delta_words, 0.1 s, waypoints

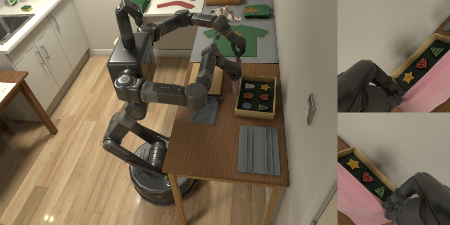R 219 1000 1172, 9 100 -1, 99 -9 -7, 0, tips 16 37 125, 26 48 125, 7 50 125, -10 43 56, -22 42 51. L 280 1000 1372, 8 100 -5, -87 9 48, 0, tips 16 -41 124, 25 -49 125, 6 -42 122, -10 -43 56, -22 -42 51. Base. Camera 1232, -10 72 69, 99 14 0

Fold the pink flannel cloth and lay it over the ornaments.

R up 1 near 1 tipaway 0t502526489i495489495m498491495r500499501l501499501 L up 1 away 1 tipaway 1 open 1t502479490i496512495m500505497r500500500l501500500 B499500500
